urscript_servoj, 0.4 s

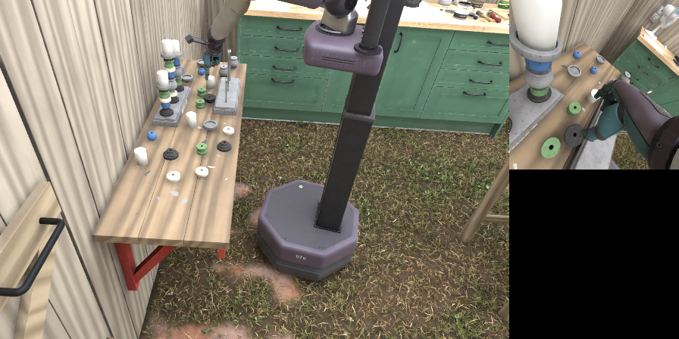R joints -42 78 -46 96 38 13 64, 573 -39 926, 11 4 -99, 37 -93 0, 50, tips 15 2 125, 15 91 126, 6 44 74, -10 40 66, -21 39 60. Torso joints 888. Base. Camera 32 1362 1625, 16 -75 -64, -97 -25 6
servoj([-0.7326, 1.3700, -0.8094, 1.6762, 0.6567, 0.2190, 1.1103])
rq_move(123)
set_thumb([0.015, 0.002, 0.125])
set_index([0.015, 0.091, 0.126])
set_middle([0.006, 0.044, 0.074])
set_ring([-0.010, 0.040, 0.066])
set_little([-0.021, 0.039, 0.060])
set_torso([0.888])
set_base([0.000, 0.000, 0.0000])

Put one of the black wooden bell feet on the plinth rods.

servoj([-0.8407, 1.6040, -0.8605, 1.4965, 0.6526, 0.4701, 1.2850])
set_middle([0.006, 0.043, 0.074])
set_base([0.000, 0.000, -0.0001])
